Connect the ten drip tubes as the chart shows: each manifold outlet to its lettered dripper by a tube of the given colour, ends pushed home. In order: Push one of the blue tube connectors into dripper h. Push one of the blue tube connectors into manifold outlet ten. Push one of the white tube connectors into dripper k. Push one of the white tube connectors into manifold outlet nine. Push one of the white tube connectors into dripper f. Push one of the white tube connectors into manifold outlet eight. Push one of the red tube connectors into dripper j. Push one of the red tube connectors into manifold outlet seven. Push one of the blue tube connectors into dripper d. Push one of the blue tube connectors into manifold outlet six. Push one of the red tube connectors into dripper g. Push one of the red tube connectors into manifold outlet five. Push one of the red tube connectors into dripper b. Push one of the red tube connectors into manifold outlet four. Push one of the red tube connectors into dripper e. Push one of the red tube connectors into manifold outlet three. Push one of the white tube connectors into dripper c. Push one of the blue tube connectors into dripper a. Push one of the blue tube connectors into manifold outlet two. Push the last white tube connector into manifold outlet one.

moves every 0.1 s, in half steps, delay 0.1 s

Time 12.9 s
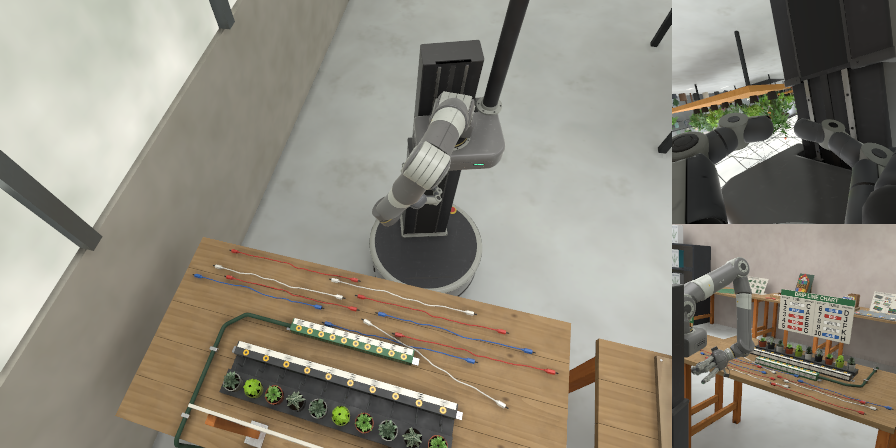C560 R561850492565531570431485571020t500477658i530625656m500520660r470625657e537735420

R596498507486462444500e555542466
R593502517486462446500e573544463
R589504525488462448500e579544467
R583504533488464450500e581542475
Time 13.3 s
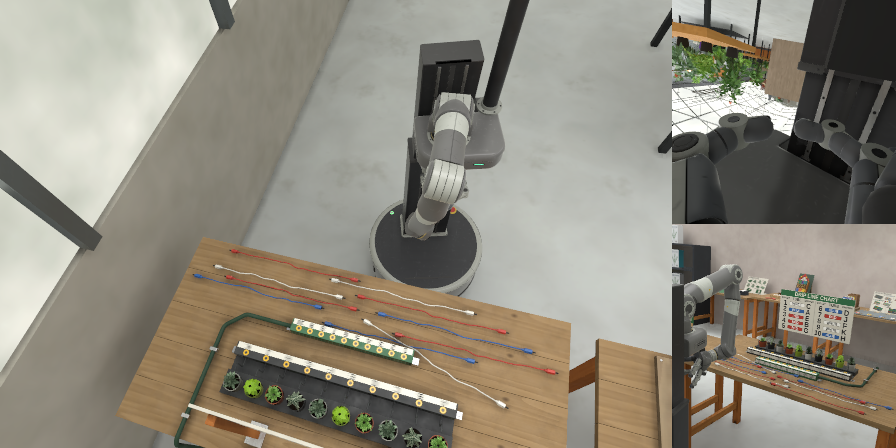C560 R579849494553516583416520550020t500477658i530625656m500520660r470625657e548742414

R577502541490466452500e585540481
R576498551494468452500e588540485
R574494557496470452500e590544493
R568492562498470452500e594538499
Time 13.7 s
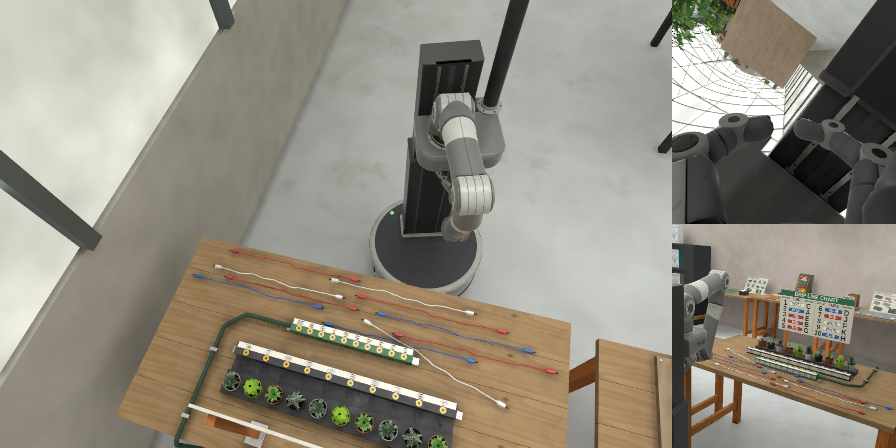C560 R597849503531504595420555524020t500477658i530625656m500520660r470625657e568752410

R564492560498470456500e592528505
R562498554495472464500e590518513
R559504542489472472500e589502521
R561510530483472481500e587482527
